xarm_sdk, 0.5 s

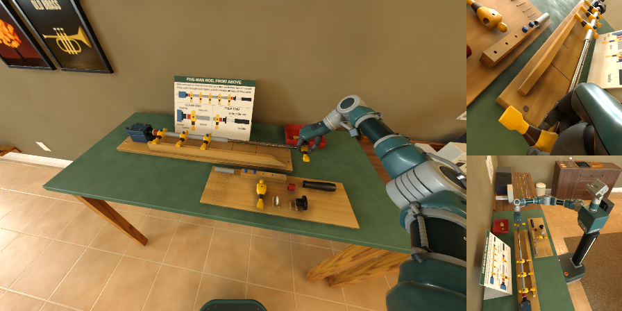R 632 -310 74, 3 -1 -100, 10 99 -1, 12, tips 17 26 124, 15 62 125, 7 45 63, -10 43 55, -22 42 50. Base. Head 0 44. Camera 136 -5 529, 72 0 -70, 0 -100 0
arm.set_servo_cartesian([631.9, -309.9, 73.8, -179.5, 1.8, 174.0])
arm.set_gripper_position(106)
arm.move_thumb(17.2, 26.5, 124.2)
arm.move_index(15.3, 62.2, 125.1)
arm.move_middle(6.7, 44.6, 63.2)
arm.move_ring(-10.1, 43.3, 55.4)
arm.move_little(-21.8, 41.7, 50.5)
base.move(0.0, 0.0, 0.0)
head.move(-0.1, 44.0)

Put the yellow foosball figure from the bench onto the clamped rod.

arm.set_servo_cartesian([632.5, -303.9, 73.9, -179.6, 1.8, 174.0])
arm.set_gripper_position(0)
arm.move_thumb(17.9, 45.8, 118.9)
arm.move_index(18.1, 44.3, 118.3)
arm.move_middle(6.7, 44.6, 63.1)
arm.move_ring(-10.2, 43.6, 55.2)
arm.move_little(-21.4, 41.7, 50.5)
base.move(0.0, 0.1, 0.0)
